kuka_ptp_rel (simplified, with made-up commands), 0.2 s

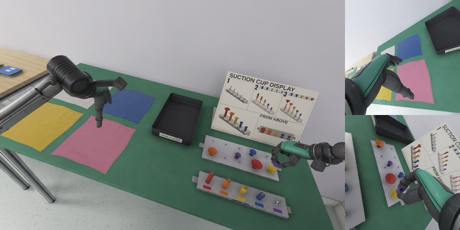R joints 34 67 -13 81 86 -69 -32, 536 -478 87, 1 -1 -100, 90 44 0, 8, tips 16 33 124, 23 57 125, 7 55 125, -10 43 56, -22 42 51. L joints 90 43 -64 90 59 -84 42, 622 192 228, 0 0 -100, -100 -1 0, 96, tips 15 12 123, 21 -106 124, 4 -106 125, -13 -107 122, -28 -104 102. Torso joints 243. Base. Camera 191 21 619, 74 -11 -67, -4 -99 11

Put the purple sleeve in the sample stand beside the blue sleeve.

R: PTP_REL {A1 -10.27, A2 6.02, A3 4.49, A4 7.52, A5 0.28, A6 6.09, A7 10.90}
R: GRIP(0.0)
L: PTP_REL {A1 0.00, A2 0.05, A3 0.02, A4 0.08, A5 0.01, A6 -0.02, A7 0.03}
